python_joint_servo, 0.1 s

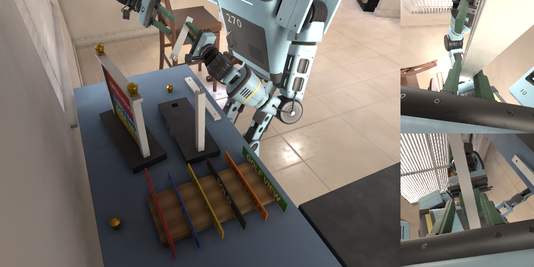R joints 104 41 -75 99 -34 68 -162, 420 -41 345, -42 82 -40, 26 -31 -91, 44. L joints 36 18 -29 126 106 -43 20, 357 -27 321, 2 -95 32, -26 30 92, 24. Torso joints 455. Base. Camera 898 827 761, -41 -59 -70, -82 57 0
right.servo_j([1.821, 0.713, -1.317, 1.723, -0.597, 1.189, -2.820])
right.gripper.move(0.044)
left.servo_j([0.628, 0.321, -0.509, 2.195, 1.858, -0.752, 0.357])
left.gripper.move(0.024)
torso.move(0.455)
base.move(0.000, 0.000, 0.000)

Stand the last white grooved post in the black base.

left.servo_j([0.624, 0.355, -0.526, 2.210, 1.769, -0.714, 0.380])
left.gripper.move(0.000)
